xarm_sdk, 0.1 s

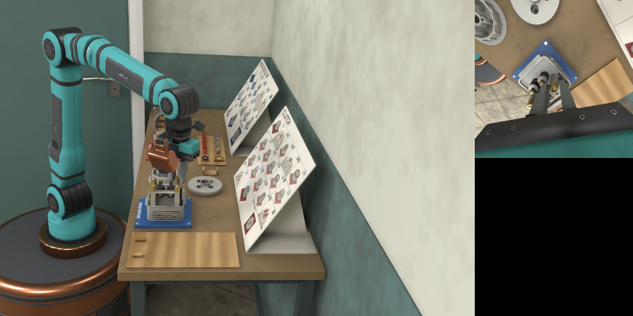R 413 -502 118, 0 1 -100, 80 -60 -1, 22. Camera 265 -1710 776, 23 87 -44, 97 -22 7
arm.set_servo_cartesian([412.9, -502.2, 118.1, -179.5, -0.2, 52.8])
arm.set_gripper_position(171)

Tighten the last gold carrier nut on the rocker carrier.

arm.set_servo_cartesian([412.8, -501.5, 117.5, -180.0, 0.0, 89.8])
